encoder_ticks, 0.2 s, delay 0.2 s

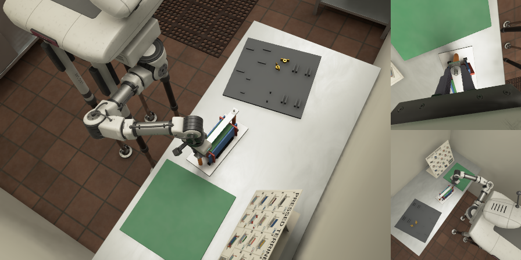R joints 92 101 -76 118 106 -97 -55, 592 -214 136, 0 -1 -100, -99 12 0, 23. Torso joints 627. Base. Camera 964 -615 1416, -30 33 -89, 85 53 -9
3095,3199,1186,3390,3257,943,1426,23,627,0,0,2048

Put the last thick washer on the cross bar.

3095,3196,1187,3388,3260,943,1424,33,626,0,0,2048
